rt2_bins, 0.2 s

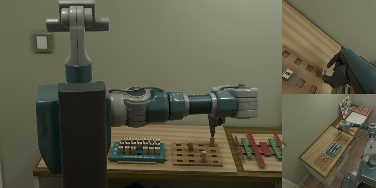R 485 -561 80, 0 0 -100, 97 -22 0, 12, tips 15 27 125, 15 66 126, 6 43 74, -10 40 66, -21 39 60. Base. Camera -1240 45 830, 94 -17 -31, -17 -98 0

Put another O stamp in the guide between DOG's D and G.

0 128 127 127 128 128 128 222 128 128 128 128 128 128 128 128 128 128 128 128 128 128 128 128 128 128
